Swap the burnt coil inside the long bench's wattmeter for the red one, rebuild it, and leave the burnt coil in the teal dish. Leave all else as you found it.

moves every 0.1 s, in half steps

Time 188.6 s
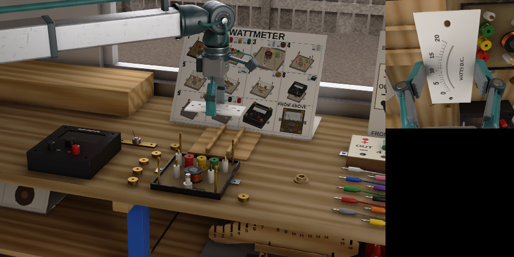C522 R517636630500600500470500405067e495581623

R448476389
R455524399
R469578430
R484612460
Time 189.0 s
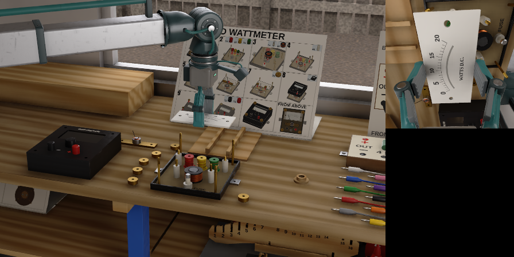C522 R510640614500600500470500405067e487582607

R493616484
R497600494
R499568499
R499542499
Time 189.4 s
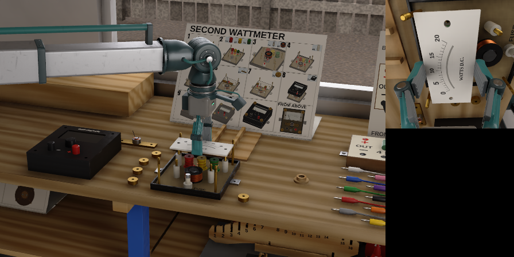C522 R510656613500600500470500405067e486597606

R500522500
hold
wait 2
R500502500
R499506501
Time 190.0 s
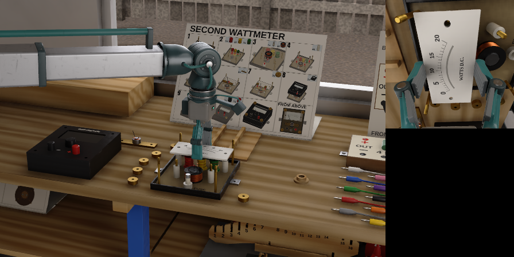C522 R510658613500600500470500405067e486600606

R499510501
R500514500
R500516500
R500518500
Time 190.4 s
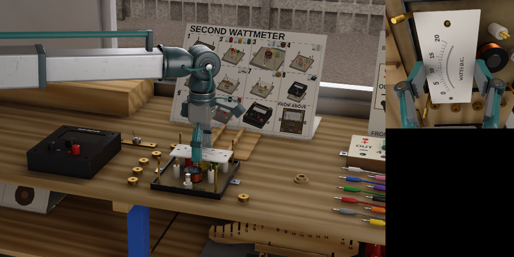C522 R510660613500600500470500405067e486602606

R500514500
hold
hold
hold
R500502500500500500511
